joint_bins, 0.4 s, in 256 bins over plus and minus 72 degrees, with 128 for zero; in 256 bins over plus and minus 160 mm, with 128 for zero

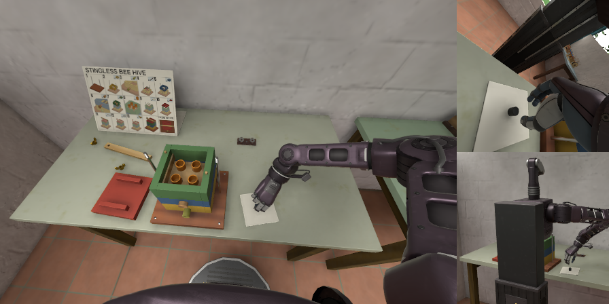R joints 81 38 -120 97 125 -55 -126, 363 -87 64, 10 24 -97, -92 39 0, 28, tips 13 19 104, 20 59 105, 5 59 105, -8 34 55, -18 33 50. Torso joints 754. Base. Camera 125 4 647, 60 5 -80, 8 -100 0

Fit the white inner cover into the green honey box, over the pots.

124 127 129 124 127 129 125 88 128 128 128 128 128 128 128 128 128 128 128 128 128 128 128 128 128 128 128
